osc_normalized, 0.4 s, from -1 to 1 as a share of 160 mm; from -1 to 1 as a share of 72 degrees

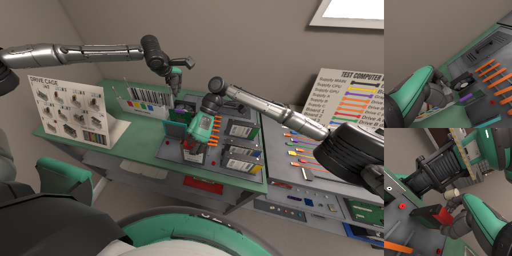R 343 87 148, -2 33 -94, -100 -7 0, 40, tips 15 19 124, 23 74 126, 7 74 125, -10 40 66, -21 39 60. L 529 223 233, 0 0 -100, -100 -3 0, 8, tips 15 -30 124, 15 -63 125, 6 -44 74, -10 -40 66, -22 -39 60. Base. Head 17 49. Camera 87 22 564, 61 19 -77, 28 -96 -1

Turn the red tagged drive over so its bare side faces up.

[-0.003, 0.016, -0.048, 0.003, 0.001, -0.003, 0.30, 0.000, 0.025, 0.000, -0.002, -0.029, 0.003, 0.002, -0.025, 0.002, 0.000, 0.000, 0.000, 0.000, 0.000, 0.000, 0.000, 0.000, 0.000, 0.000, 0.000, 0.000, 0.82, 0.000, 0.000, 0.000, 0.000, 0.000, 0.000, 0.000, 0.000, 0.000, 0.000, 0.000, 0.000, 0.000, 0.000, 0.000, 0.000, 0.000, 0.000, 0.000, 0.000]
